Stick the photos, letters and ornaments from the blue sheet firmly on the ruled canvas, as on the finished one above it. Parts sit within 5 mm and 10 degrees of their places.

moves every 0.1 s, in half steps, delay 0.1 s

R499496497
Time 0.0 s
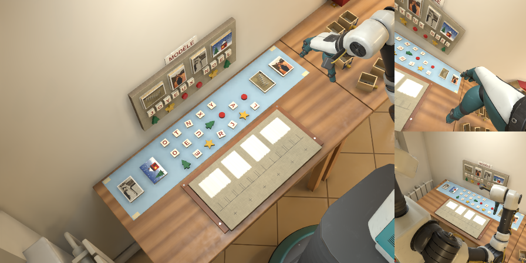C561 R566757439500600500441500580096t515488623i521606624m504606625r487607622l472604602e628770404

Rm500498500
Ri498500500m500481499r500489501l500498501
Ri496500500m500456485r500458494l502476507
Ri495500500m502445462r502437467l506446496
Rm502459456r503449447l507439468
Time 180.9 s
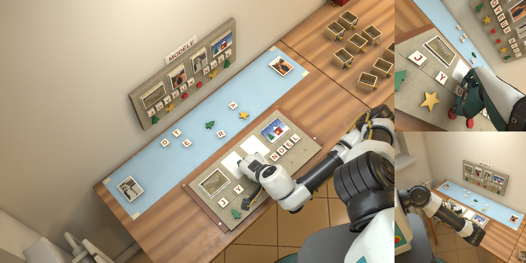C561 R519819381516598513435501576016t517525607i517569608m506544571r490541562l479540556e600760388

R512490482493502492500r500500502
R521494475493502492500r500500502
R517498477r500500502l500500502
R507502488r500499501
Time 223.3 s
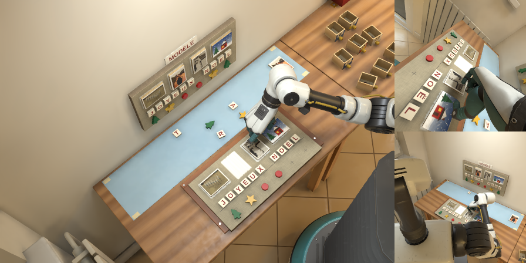C561 R527811414506600504427508433031t516516612i515579614m506544574r490541566l479539560e614783410

R465500581494484506500t500500494i500499492m500500501r500500501
R461518588496480507500i500500495l500500501
R464530578496482507500t500501498i500498499
R472534560496486507500i501496499
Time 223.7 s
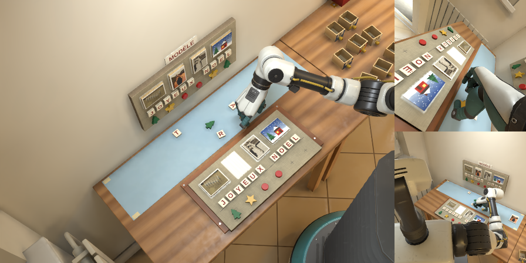C561 R520813430503600502434503425029t516516607i516577608m506544574r490540566l478539559e606775420

R483536539t500507499i501492498m500500497r500500497l501501498
R493532521501496503500t500502500i500499500m500499500r500500499l501500500
R499518506m500500501r500500501
Rr500500501
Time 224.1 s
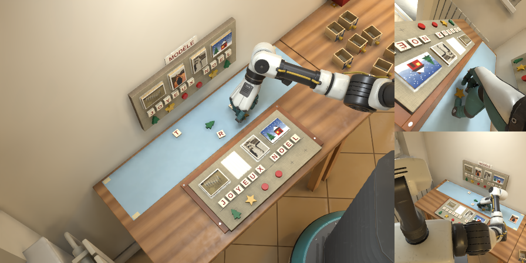C561 R516820438500600500439500421022t516521607i517572607m506543573r490540565l479539559e599771422

R501496498i500502500
R501496498500500500500i500501500
hold
hold
R496508498500496500500t501506499i500495500
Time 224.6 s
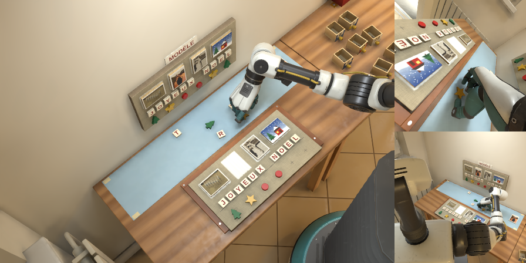C561 R516820438500600500439500421025t516520607i516574607m506544575r490540566l479539560e598770422

R494516499
R494516499500496500500t501505500i501495500
R496508498i500495500
R499504497i500495500
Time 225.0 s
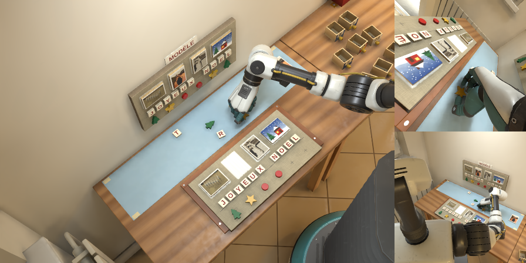C561 R515823438500600500440500420017t517525606i517570608m506544575r490540566l479539560e596770421

Rt500496500i501495500
Ri501495500
R501498498i500495500
Ri500495500
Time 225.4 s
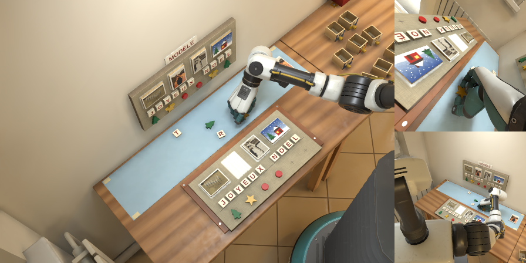C561 R515824438500600500441500419016t517523607i518564608m506544575r490540566l479539560e595769420

Rt500502499i500499499m500500499
R503496499t500505499i501498498m500500497r500500498l500500498
Rt500507498i501496497r500500497l500500497
Rt500506499i501495498m500500497r500500497l501500497
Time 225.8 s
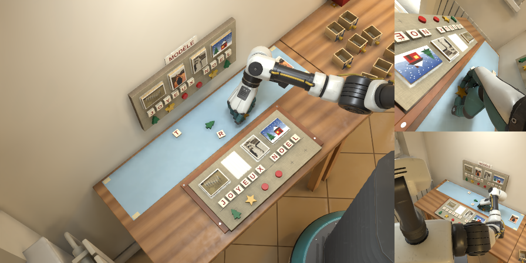C561 R514824438500600500441500419014t517524606i518562607m506544573r490540566l479539559e595769420

Rt500505499i500495499m500500497r500500497l501501497
R502492496t501504499i501495499m500500497r500500497
R502490496t501504499i501494499m500500497l500500498
R501488498t500504498m500500497r500500497l500500498
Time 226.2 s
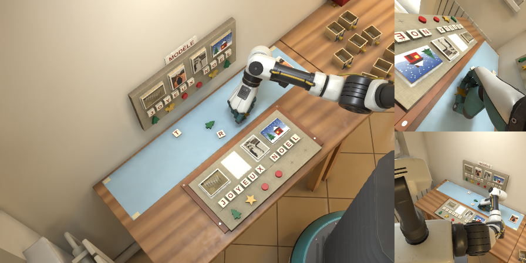C561 R515824438500600500441500420007t517529606i518559607m506544569r490540562l479540555e595769420

R504484497i501492497m500500497l500500498
R507470492i501492496m500500497r500501497l500501498
R514458483500502500500
R529450464500504500500m500500497r500501498l500501498
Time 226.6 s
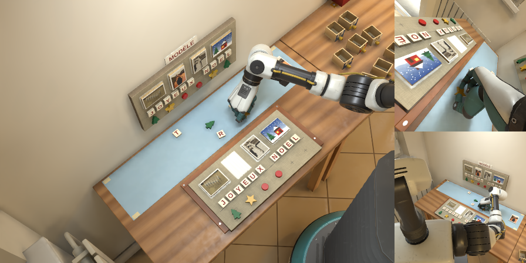C561 R515821438500600500441500420006t518530607i518559608m506544566r490540559l479540553e596770421

R546450441500506500500
R562460420500510500500
R572470405500512500500m500501499r500501499l500501500
R578480399500514500500
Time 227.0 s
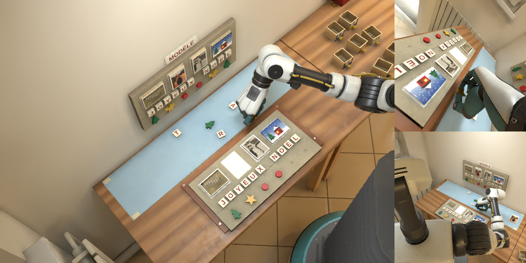C561 R523812428500600501437500422006t518530607i518559608m507544563r490541557l478541551e610775422

R576488398498514499500
R576498398498516499500r499501499
R573506401498514499500
R565512415500510500500
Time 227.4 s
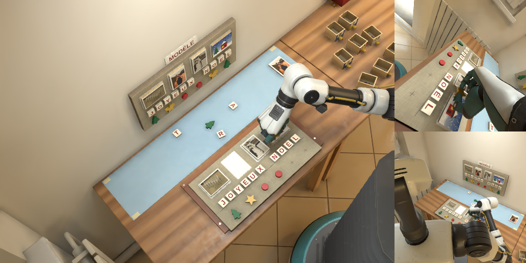C561 R538810408500600500429500429007t518530607i518559608m506545562r490542556l478542551e629782416

R553516429500508500500
R537522449
R523524467
R511518483
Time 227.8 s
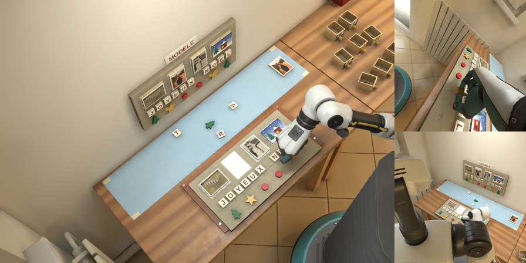C561 R549814393500600500425500434007t518530607i518559608m506545562r490543556l478542551e640789399

hold
hold
hold
Rt499502498i502492495
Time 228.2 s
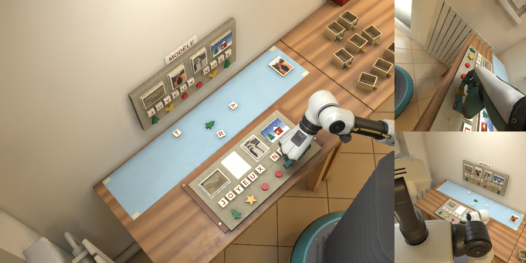C561 R551816391500600500425500434007t518530607i518559608m506545562r490543556l478542551e642790395

hold
R499498497500502500500
R497498496
R497498496500500500500t498502498i501493496
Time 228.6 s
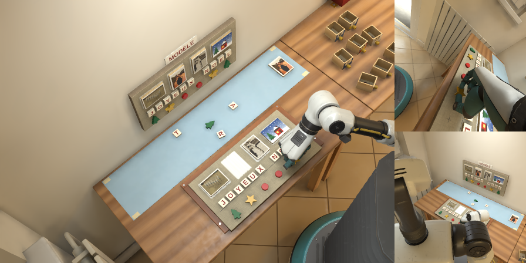C561 R551816391500600500425500434007t518530607i519559608m506545562r490543556l478542551e642790395

Rt498500499i500495498m500500501
Ri501496498m500500502r500500502l501499501
Rt500500499i501496498m500499503l501499502
R498500499r500499503
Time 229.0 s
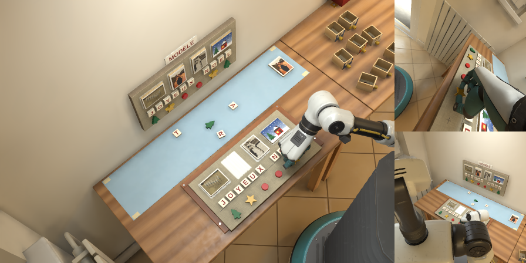C561 R551816391500600500425500434008t516529607i519558608m506545564r490542557l478541552e641790395

R496508498500498500500m500500502
R495518497500496500500
R496518495
R497512496
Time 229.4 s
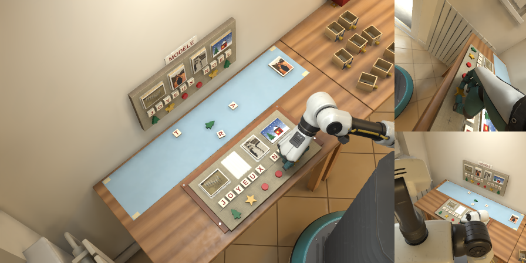C561 R550819391500600500426500433008t517529607i519558607m506545566r490542559l478541553e641790394

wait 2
Rt500502498
Ri500496498
Rt500503498m500500499r500501499
Rt500502499i500498499r500500499
Rt501500500i501500500m500500501r500499500
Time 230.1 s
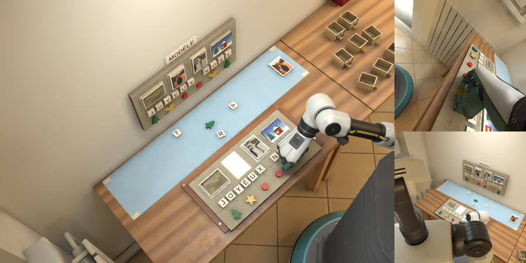C561 R550820391500600500426500433008t516529607i518558607m506545566r490542558l478541553e641790393

Rt500497500i500502500m500500501r500500501
Rt500495501i500504500
Rt500497500
Rt500501500i499505500m500499502r500500502l500500502
R500494500501500498500i499504500m500499505r500500503l500499504
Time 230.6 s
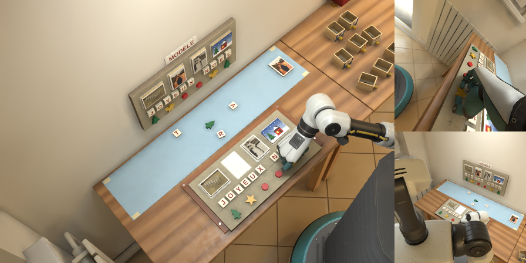C561 R550820391500600500426500433013t517525607i519562607m506545566r490542559l478541553e641790393

R500486500505500496500m500500505r500501503
R505484507507500492500m500500505r500500502l501498503
R514488521509500491500r500500502l501499503
R518494526507500492500m500500502l500500502
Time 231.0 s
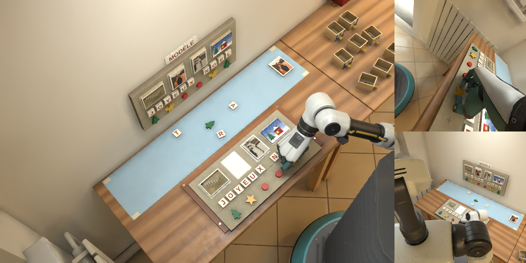C561 R550818392502600502426503433013t517527607i518566607m506544572r490542562l478540557e639790393

Rr500500502
R504502502r500499501l500500501
R499508497m500500501r500499501
R499512497r500499501
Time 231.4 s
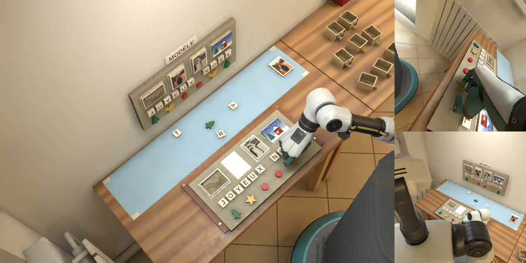C561 R553818396506600505426508433013t517527607i518566607m506544574r490542565l478539559e641789397

R499512497t501501500
R501514498i500501502
Ri499502503
R502508501i499503504
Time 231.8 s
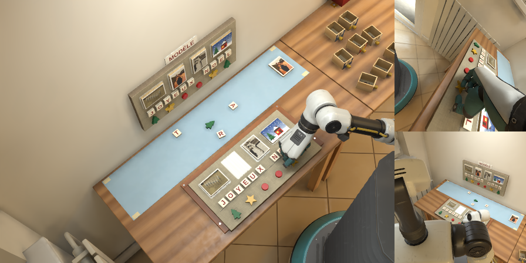C561 R553820395505600505426507433011t517528607i518564605m507544574r490541566l478539560e641789397

R502502501i499504504
R502496501i499504505
R503490499i499504504
R501488498i499504503
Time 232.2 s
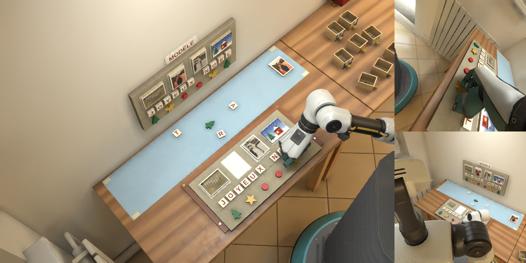C561 R553819395505600504426507433011t518528607i518565607m507544574r490541566l478539560e641789397

hold
Ri500500499
Ri501498498
hold
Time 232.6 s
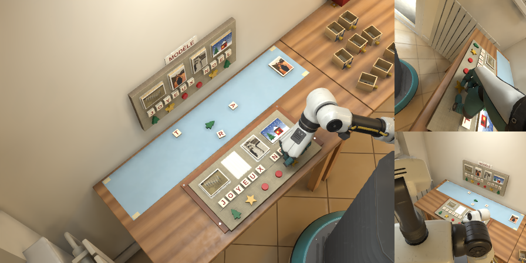C561 R553818395506600505426508433013t518528607i517568610m507544574r490541566l478539560e641789397

R498494499t499494500i500504499
R492482502500502500500t499491499i499508499
R483470507500506500500
R463464518500518500500
R440464531501532498500t499498500
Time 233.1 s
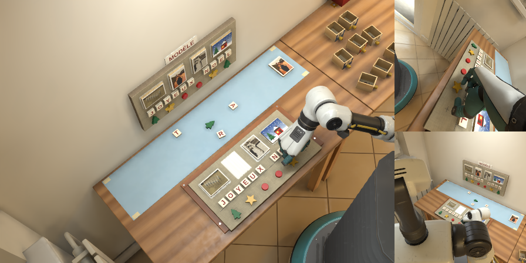C561 R552815396506600505425508434023t517521606i517574607m507544574r490541566l478539560e639789399

R421470544503546499500
R413480546503556499500
R415488547500560500500
R419494544500562500500
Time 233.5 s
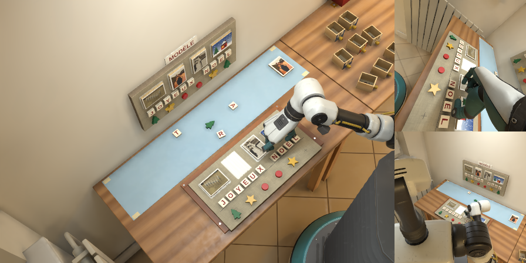C561 R538809404508600504410509458026t516519606i517575607m507544574r490541566l478539560e626789398

R425498541502562501500
R427502538503562499500
R429504538503562499500
R428506540503564499500
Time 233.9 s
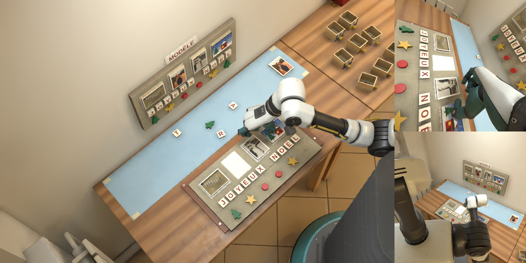C561 R522809413509600499400509499026t516519606i517575607m507544574r490541566l478539560e612788393

R428508540502564501500
R425512541502562501500
R420516543502562501500
R419520544501560498500
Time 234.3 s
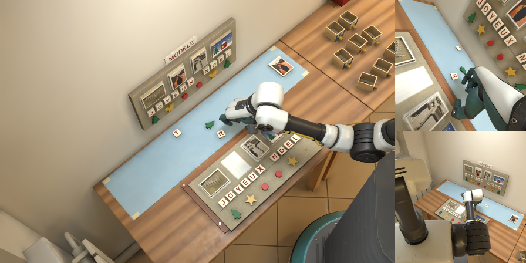C561 R507811421509599495409510541026t516519606i517575607m507544574r490541566l478539560e597783389

R423524540500550500500
R435528535502540501500
R454530525502526501500
R473526515502516501500
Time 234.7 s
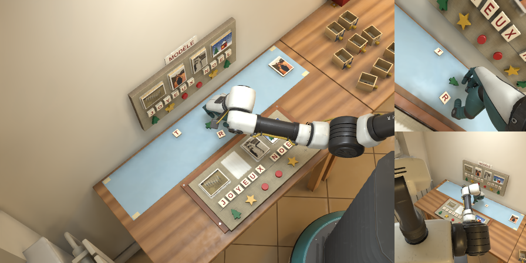C561 R492816430508599492430511570026t516519606i517575607m507544574r490541566l478539560e581773390

R488516505502508501500
hold
hold
hold
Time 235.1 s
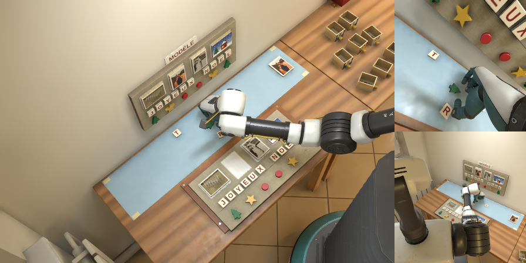C561 R488820432507599492435511575026t516519606i517575607m507544574r490541566l478539560e576769390

hold
hold
R503496499
R504496500
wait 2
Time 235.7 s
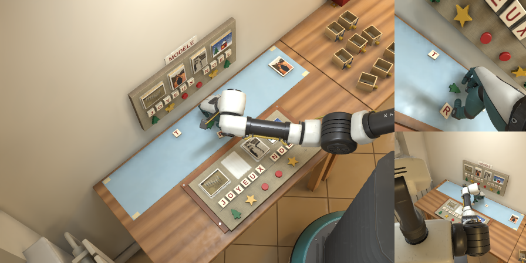C561 R488820432507599492435510575026t516519606i517575607m507544574r490541566l478539560e577769390

hold
R496508495t501504500i500495500
R489518494500498500500
R489518494
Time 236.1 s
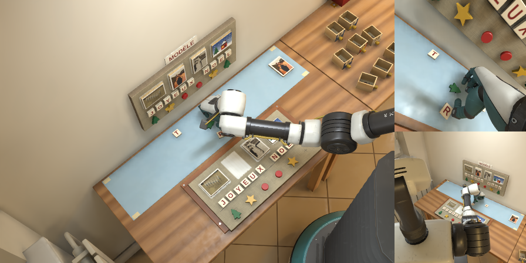C561 R487822432507599492435511575023t516520606i517572607m507544574r490541566l478539560e576769390

R495510497t500502500i500495500
R499502497
R502500496t500502500i500495500
Rt501503500i501495500
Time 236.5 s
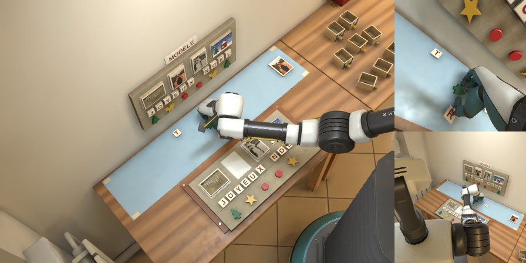C561 R486825432507599492434511575017t517523606i517567607m507544574r490541566l478539560e575768390

R501498498t501504500i501495500
Rt501504500i501495500
Rt500504500i500496500
Rt500504500i500496500
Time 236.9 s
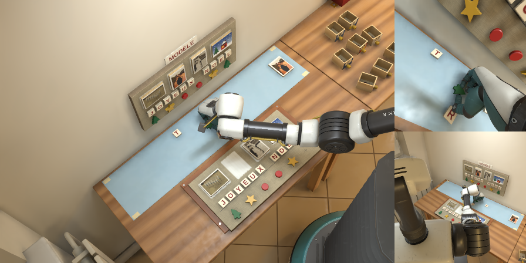C561 R486825432507599492434510575010t518528606i518561607m507544574r490541566l478539560e575767390

R504498497t500504500i500501500
Rt500504500i500501500
Rt500500499i500498500
Rt500501499i500495499m500500498r500500499l501500499
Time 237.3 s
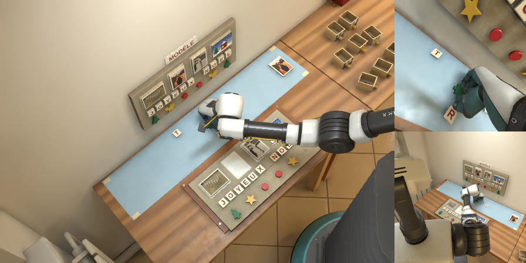C561 R486825431507599492434510575006t518532606i518562608m507544574r490541566l478539560e575767390

Rt500503498i501493497m500500497r500500497l501500497
R504496497t500505498i501493497m500500497
R504492497t501506498i502492497m500500497r500500497l501500497
R502488496m500500497r500500497l501500497
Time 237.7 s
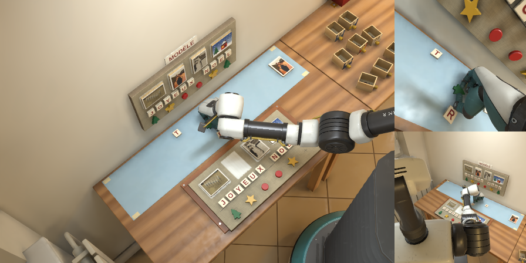C561 R486825432507599492434511575005t518532606i518561608m507544571r490541563l479539557e575768390

R502482496m500500497
R507470495500498500500t500506497m500500497r500500497l500500498
R517458493502494501500i500493496m500500497l500500498
R537452486502484501500t500505497i500494497m500500497r500501497l500500498
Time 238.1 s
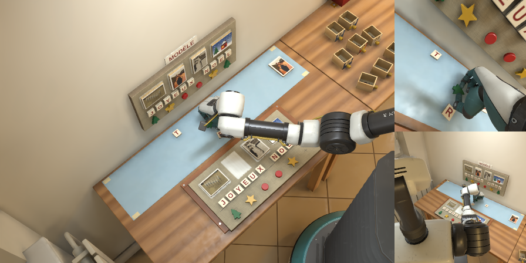C561 R487821431507599492434511574005t518532607i519560609m507544568r490540560l479539554e576768390

R555454478502474501500t500503498i500496498m500500497l500501498
R574460472502462501500i501495498m500501498
R586466467501452503500t500504497i501494497m500501498r499501499l500501499
R594474465501444503500t500505497l500501499
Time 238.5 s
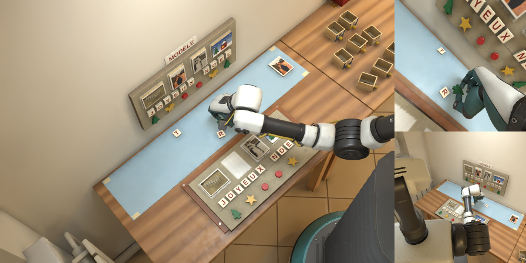C561 R498813427507600495420508559005t518532607i518560609m507544564r490541557l479540552e586777389

R594480462501440503500i501493496r499501499
R591488463501438503500m500500499r500501499l500501499
R588492464501436503500
R587494466501436503500
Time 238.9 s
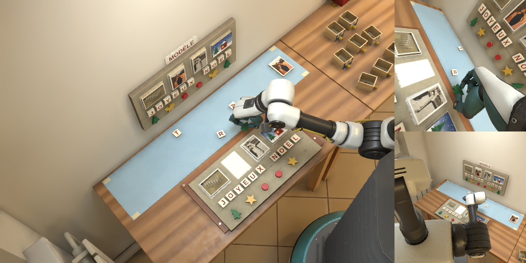C561 R517810420506600499403506522006t518532607i518560609m507545563r490542556l478541551e606786392

R585496466498436504500
R587500466498436504500
R590502465498438504500
R594506462496440503500
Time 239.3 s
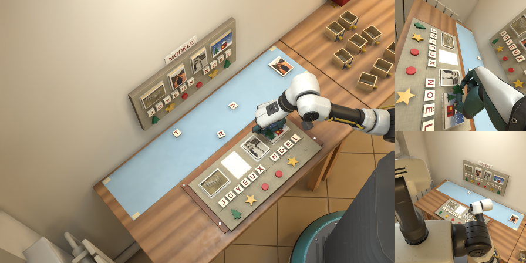C561 R534809414503600502402503479006t518532607i518560609m507545563r490543556l478541551e626788404

R599510461496440503500
R596514462496446503500
R585518466497456501500
R565522472497470501500
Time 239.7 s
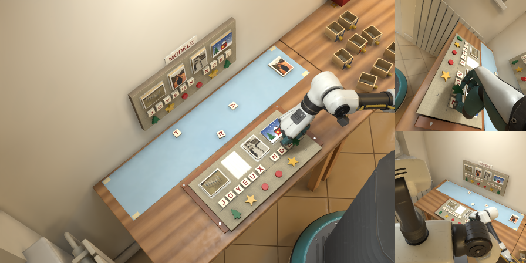C561 R553812407500600501418501443006t518532607i518560609m507545563r490543556l478541551e648779420

R543526480498482499500
R522522489498490499500
R507510495
R501502498
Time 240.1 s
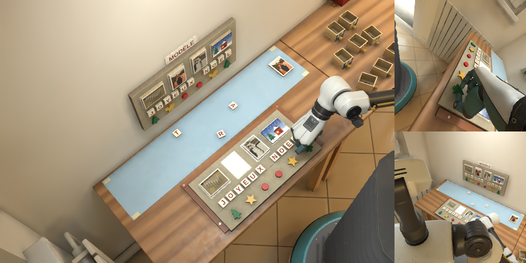C561 R561816403500600500425500433006t518532607i518560609m507545563r490543556l478541551e657773424

hold
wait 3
R496500498
R495500497
hold
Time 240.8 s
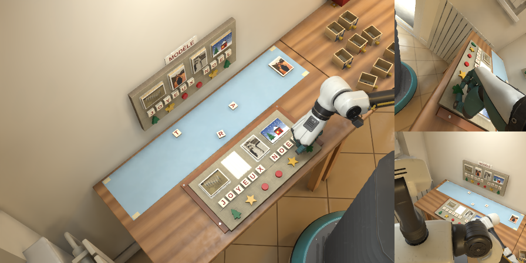C561 R561817403500600500425500434006t518532607i518560609m507545563r490543556l478541551e657773424

hold
hold
R499506497510496508500
R500514496517494514500
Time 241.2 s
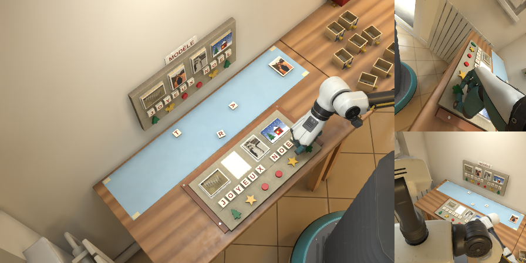C561 R561817403500600500425500434006t518532607i518560609m507545563r490543556l478541551e656774423

R501514494514494512500
R500510496
hold
hold
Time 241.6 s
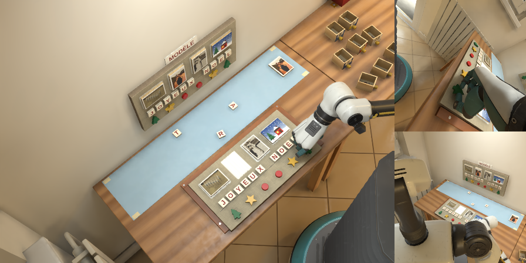C561 R561819403493599508428500431006t518532607i518560609m507545563r490543556l478541551e659778416

hold
hold
Rt499504498i501495498
Rt500501499i501498499
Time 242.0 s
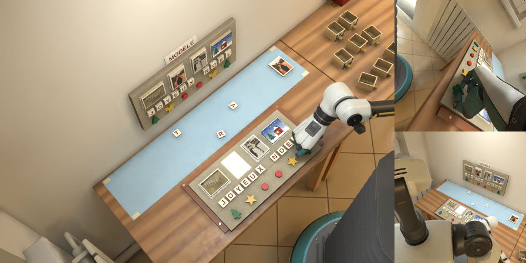C561 R561820403493599508428500431006t518532607i518560609m507545563r490543556l478541551e659778416

Rt500499500i500501500
Rt500496501i499503500
Rt500494501i499505500
Rt500497500i499505500m500499502r500499502l500499501
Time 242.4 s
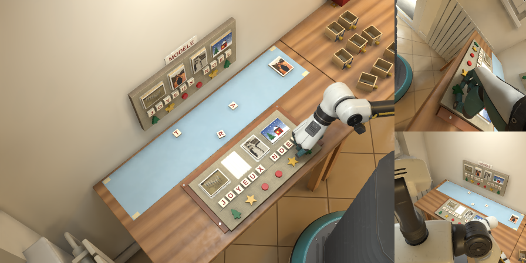C561 R561820403493599508428500431007t518531607i518561609m507545563r490543556l478541551e659778416

Ri500503499m500499506r500499504l500499503
Rm500500507l501498506
R499496497m500500506r500499506
R499490497504500497500m500500506l501500502
